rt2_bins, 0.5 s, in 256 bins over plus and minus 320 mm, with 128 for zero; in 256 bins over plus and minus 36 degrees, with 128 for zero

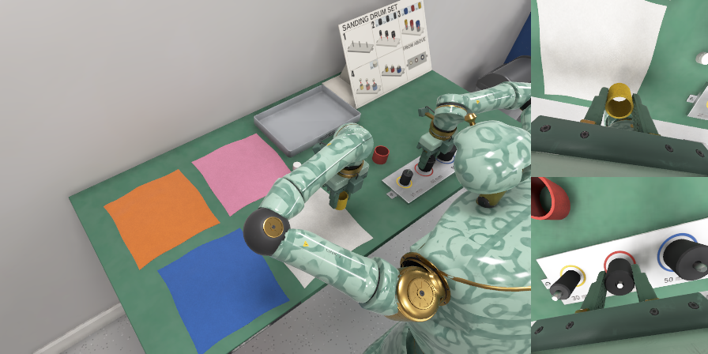R 420 -218 50, 0 0 -100, 0 -100 0, 38. L 432 146 121, -1 0 -100, 0 -100 0, 36. Base. Camera 27 675 958, 53 -38 -76, -58 -82 0

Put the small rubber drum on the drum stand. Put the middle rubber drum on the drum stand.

0 128 128 125 128 129 128 196 128 128 128 128 128 128 181 128 128 128
